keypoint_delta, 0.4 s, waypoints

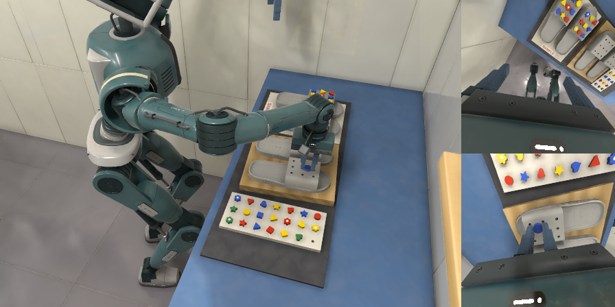R 214 844 805, -1 100 0, -97 -1 24, 18. L 134 588 1280, 0 100 0, 9 0 -100, 110. Base. Camera 971, -1 70 71, 100 1 0

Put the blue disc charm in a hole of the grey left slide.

R497496637498499502507500500 L500500500 B500500500
